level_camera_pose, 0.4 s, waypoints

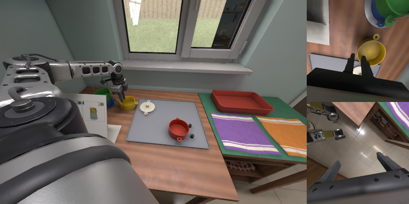R 375 245 -49, 0 100 1, 71 0 71, 110. L -197 410 517, 0 100 1, 14 -1 99, 20. Base. Head 45 40. Camera 1320, 0 64 77, 100 0 0
R594561238500600501571500571110 L451603379500600501514499599020 B500500500 E500500

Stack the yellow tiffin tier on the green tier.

L451620380
